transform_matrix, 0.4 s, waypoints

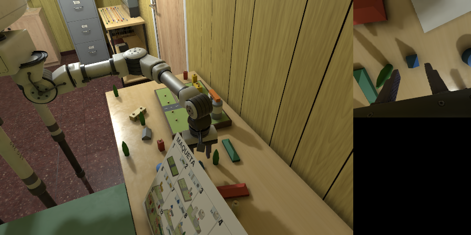R 769 -248 67, 0 1 -100, -100 -4 0, 48. Base. Camera 646 -781 686, 8 78 -62, 98 -16 -8
matrix: 0.041 -0.999 0.003 0.769 -0.999 -0.041 0.006 -0.248 -0.006 -0.004 -1.000 0.067; gripper: 0.048
base: 0.000 0.000 0.000

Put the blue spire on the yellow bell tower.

matrix: 0.033 -0.999 0.001 0.768 -0.999 -0.033 -0.002 -0.248 0.002 -0.001 -1.000 0.019
